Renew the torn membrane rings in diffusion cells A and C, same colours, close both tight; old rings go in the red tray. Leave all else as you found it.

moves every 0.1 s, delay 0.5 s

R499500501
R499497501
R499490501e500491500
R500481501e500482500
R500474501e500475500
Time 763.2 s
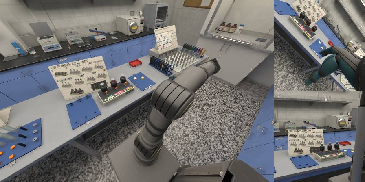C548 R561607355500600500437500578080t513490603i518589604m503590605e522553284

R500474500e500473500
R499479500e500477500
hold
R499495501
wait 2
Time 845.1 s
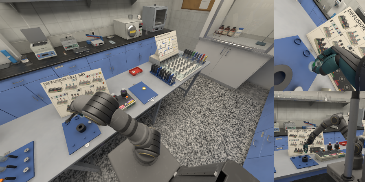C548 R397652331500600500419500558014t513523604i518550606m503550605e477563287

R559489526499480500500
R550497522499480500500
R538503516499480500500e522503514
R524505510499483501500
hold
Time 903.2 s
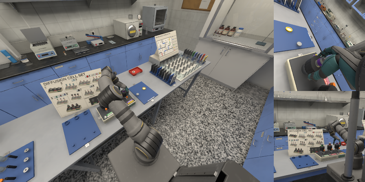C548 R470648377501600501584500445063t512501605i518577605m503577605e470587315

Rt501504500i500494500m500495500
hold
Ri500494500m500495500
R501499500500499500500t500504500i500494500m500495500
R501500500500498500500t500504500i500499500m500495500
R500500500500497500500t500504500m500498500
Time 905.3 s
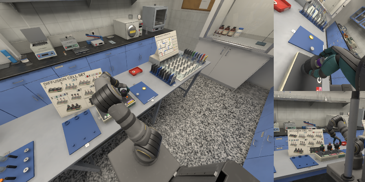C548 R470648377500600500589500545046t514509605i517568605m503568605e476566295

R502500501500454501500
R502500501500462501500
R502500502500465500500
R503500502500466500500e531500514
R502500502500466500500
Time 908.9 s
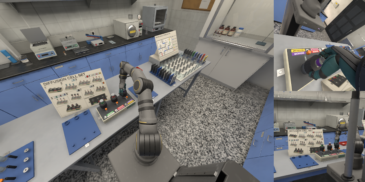C548 R470648377500600501456501410057t513504604i517574605m503574605e509588333

R501499500500569500500
R501500501500570500500
R502500501500570500500
R502500500500568501500
R502500500501559500500
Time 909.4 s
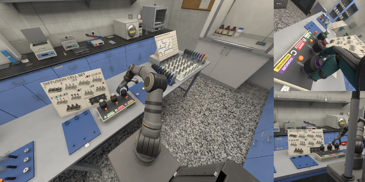C548 R469647377500600500401500483060t513503604i517575605m503575605e521571320

R501499500501549500500
R500499501501541500500
R499499501501537501500
R498499501501535501500
R498498500500535500500e470499484
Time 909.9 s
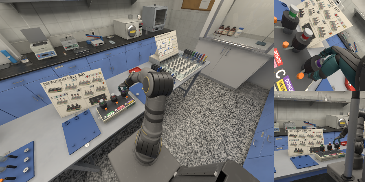C548 R470648377501600499428501569059t513503604i517575605m503575605e515557302

R499497501500534500500
R500498502500539499500
R501499502501549499500
R500498503502559498500
R501497503502566498500e453518502
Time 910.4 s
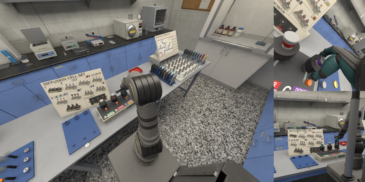C548 R470648376499600499473501596059t513503604i517575605m503575605e503555294

R500497503502568498500
R500498501501569498500
R499500500500569498500
R499501499499569499500
R499501499499569500500
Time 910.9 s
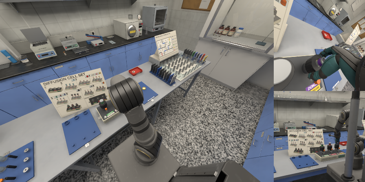C548 R470647377499600499546501589059t513503604i517575605m503575605e488558291

R499501499499568500500
R499501499499566500500
R500501499499560500500
R500501499498548500500
R501501499498530500500
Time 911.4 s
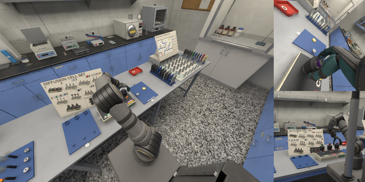C548 R470647378500600501598500520059t513503604i517575605m503575605e472573301

hold
hold
R500500500
hold
hold
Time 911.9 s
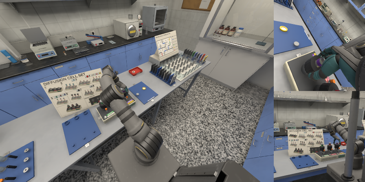C548 R470647377501600501584500445059t513503604i517575605m503575605e471587316

Rt500502500i500499500m500498500
R500499500500499500500t500506500i500495500m500495500
R500499500500497500500
R500499500500494500500t500505500i500495500m500495500
R500500500500489501500t500505500i501500500m500495500
R500500499500481500500t499500500m500495500
R500500499500464500500t500506500i500496500m500499500
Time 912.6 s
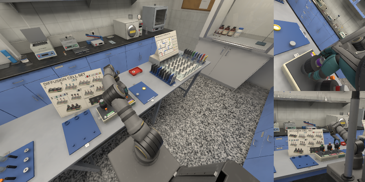C548 R470647377500600500582499442054t513506604i517572605m503572605e472588317

R501499499501448500500t500514499i499491500m501497499
R501499500500437500500t501521497i499487499m501495499
R502499500500433500500t501519497m501494499
R502499500500431499500t501520497i500487499m500493499
R502499500500431500500
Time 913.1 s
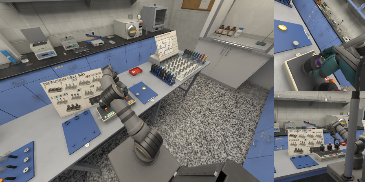C548 R470648377500600500592500460049t513508604i518571605m503569606e470584313

R502499501500431500500
R501499501500431500500m501494499
R501500501500431500500
R501500501500433500500
R501500501500443501500
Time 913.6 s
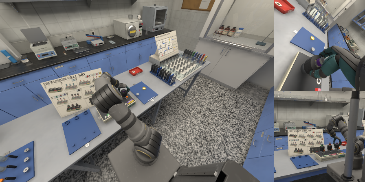C548 R470647377500600500581500558046t513510605i518569606m503568605e476567296

R500500501501454501500
R500500501501462501500
R501500502500465500500
R501500502500466500500
R501500502500466500500e531502516
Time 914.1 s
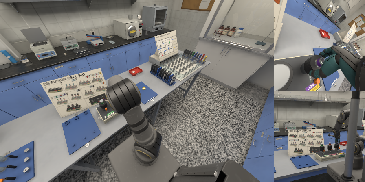C548 R470648377500600499509501600046t514510605i518570606m503568605e493556291

R500500502500466501500
R500500502499465502500
R499500502499456502500
R499499502499445502500
R498499502499437502500t499519497i499486498
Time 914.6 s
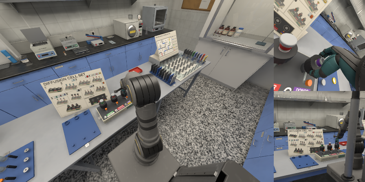C548 R470647377502600500453501588046t514511605i518570606m503569605e507555295

R498499502499433502500
R498499502499431502500
R499499502498431501500
R499500501498431501500i500489499
R499500501498431500500
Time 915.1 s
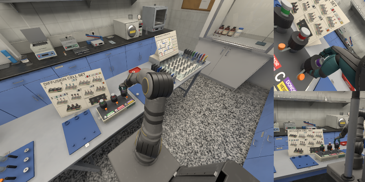C548 R470647377502600501407501536046t513510605i518569606m503568605e518560306

R499500500499431500500
R500500500499433500500
R500500500499440500500
R501500500498449500500
R501500500498466499500
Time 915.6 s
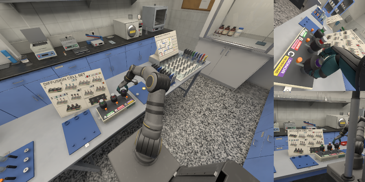C548 R469647377500600501414501450046t514509605i518569605m503568605e520576325

R501500500499482499500
hold
hold
R501500500
R501500500499500500500
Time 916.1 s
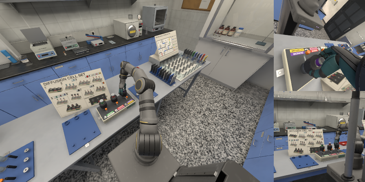C548 R469647377500600501477501403046t514510605i518569605m503568605e507591334

hold
hold
hold
hold
R500500500500501500500t501516498i499490499m500495499
R500500500500503500500t500506500i500496500m500498500
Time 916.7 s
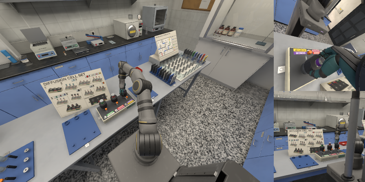C548 R470647377500600500483500401046t513510605i518569605m503568605e506592334

R501500500500509500500t500499500i500501500m500501500
R501500500500518500500t500499500i500501500m500501500
R501500501500535500500t501498500i500502500m500502500
R500500501500552500500t501498500i500502500m500502500
R500499500500563501500t501495500i500505500m500505500
R500498500500568501500i499505500
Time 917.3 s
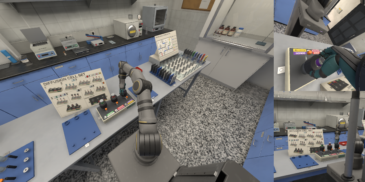C548 R470647377500600500479500402048t512509605i518570606m503569606e507591334

R501498500500569501500t500497500i499503500
R501499500500570500500i499500500
R501500500500570500500i500499500
R501500500500570500500
R502500500500569501500
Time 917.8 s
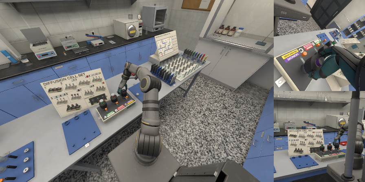C548 R469647377500600500417500445059t513504605i518576606m503575605e519579327

R502500500501568501500
R502500500501559500500
R501500500501550500500
R500499501501543500500
R499499501501539500500
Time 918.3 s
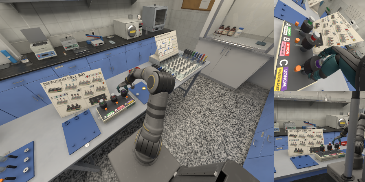C548 R469647377501600499405501530060t512503605i518576606m503575605e521562309

R498498500501536500500
R498498500501535500500e470498484
R499497501501534500500
R500498502500539500500
R501498503501548499500
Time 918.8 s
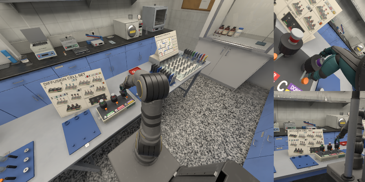C548 R470648377500600499455501589060t512503605i518575606m503575605e509555297

R501498503501558499500
R501497503502565498500
R500497502502568498500
R499498501501569498500
R499500500500569498500
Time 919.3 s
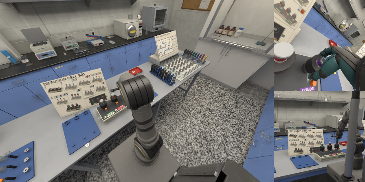C548 R470648377499600498502502600060t512503605i518575606m503575605e496556292

R499501499499569499500
R499501499499569500500
R499501499499569500500
R499501499499566500500
R499501499499560500500
